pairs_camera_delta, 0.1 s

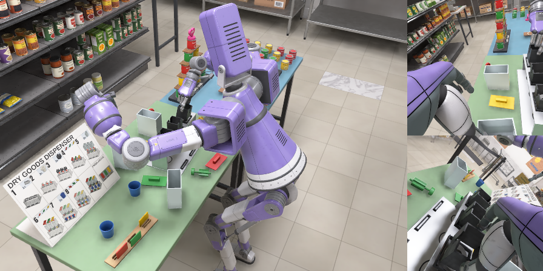R -91 -139 1851, -20 81 56, -37 46 -81, 34, tips 15 13 124, 15 79 125, 6 45 63, -10 42 56. L -365 -81 1571, 27 72 64, 13 63 -77, 55, tips 15 1 124, 15 -94 125, 6 -43 74, -10 -40 66. Base. Camera 1248, 3 -78 -63

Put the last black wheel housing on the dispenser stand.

R: position x=+2 y=+2 z=+3 rotation rx=+0.0 ry=+0.0 rz=+0.1 grip=-15 thumb thumb_x=+1 thumb_y=+14 thumb_z=-1 index index_x=+2 index_y=-15 index_z=-2 middle middle_x=+0 middle_y=+0 middle_z=+0 ring ring_x=+0 ring_y=+0 ring_z=+1 | L: position x=+0 y=+0 z=+0 thumb thumb_x=+0 thumb_y=+0 thumb_z=+0 index index_x=+0 index_y=+0 index_z=+0 middle middle_x=+0 middle_y=-1 middle_z=-1 ring ring_x=+0 ring_y=+0 ring_z=-1 | base forward=+0 left=+0 turn_left=+0.0
